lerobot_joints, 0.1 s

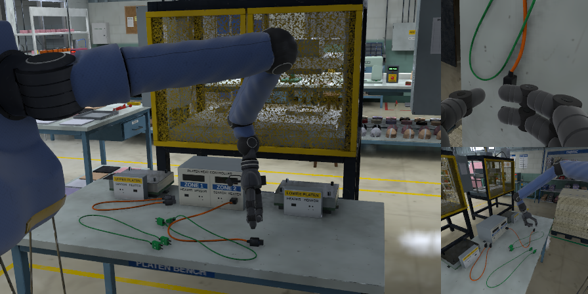R joints 103 52 -135 94 -80 12 118, 611 -563 65, -40 -18 -90, 90 12 -42, 21, tips 0 -53 177, 15 -10 159, -15 -10 159. Torso joints 824. Base. Camera -831 -931 700, 92 31 -24, 31 -95 -3
{"j1.pos": 102.8, "j2.pos": 51.6, "j3.pos": -135.4, "j4.pos": 94.1, "j5.pos": -79.7, "j6.pos": 12.1, "j7.pos": 118.0, "grip.pos": 14, "thumb_x.pos": 0.0, "thumb_y.pos": -53.3, "thumb_z.pos": 176.6, "index_x.pos": 15.2, "index_y.pos": -10.4, "index_z.pos": 158.7, "middle_x.pos": -15.2, "middle_y.pos": -10.1, "middle_z.pos": 158.6, "t1.pos": 824.4, "forward.pos": 0.0, "left.pos": 0.0, "turn_left.pos": 0.0}

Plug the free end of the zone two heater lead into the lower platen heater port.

{"j1.pos": 101.1, "j2.pos": 51.3, "j3.pos": -135.2, "j4.pos": 93.8, "j5.pos": -78.6, "j6.pos": 11.4, "j7.pos": 118.5, "grip.pos": 13, "thumb_x.pos": 0.0, "thumb_y.pos": -53.7, "thumb_z.pos": 176.4, "index_x.pos": 15.2, "index_y.pos": -12.3, "index_z.pos": 157.6, "middle_x.pos": -15.2, "middle_y.pos": -12.0, "middle_z.pos": 157.4, "t1.pos": 824.3, "forward.pos": 0.0, "left.pos": 0.0, "turn_left.pos": 0.0}
